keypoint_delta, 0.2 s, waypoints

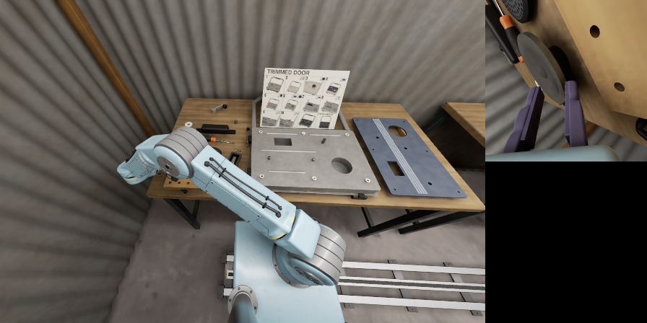R -313 619 434, 38 65 66, -32 76 -56, 26. Base. Head 0 55. Camera 664, 0 82 57, 100 0 0

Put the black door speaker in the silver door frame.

R504510512497506496503494505
